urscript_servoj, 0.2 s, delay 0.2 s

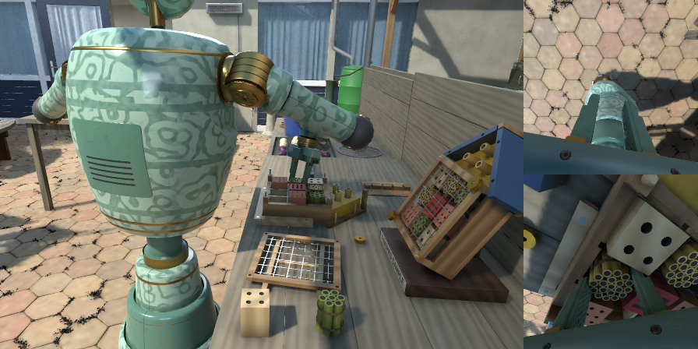R joints 51 52 -61 100 114 -112 107, 402 -278 79, -22 12 -97, -49 -87 0, 50. L joints 25 63 -24 128 117 -130 -54, 343 330 161, 0 -1 -100, 54 -84 1, 29. Torso joints 383. Base. Camera -720 -554 514, 88 32 -34, 35 -94 1
servoj([0.8928, 0.9135, -1.0582, 1.7394, 1.9938, -1.9551, 1.8660]) # right
rq_move(139) # right
servoj([0.4361, 1.1064, -0.4195, 2.2400, 2.0338, -2.2729, -0.9499]) # left
rq_move(187) # left
set_torso([0.383])
set_base([0.000, 0.000, 0.0000])

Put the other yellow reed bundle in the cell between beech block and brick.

servoj([0.8914, 0.9113, -1.0586, 1.7357, 1.9907, -1.9531, 1.8632]) # right
rq_move(104) # right
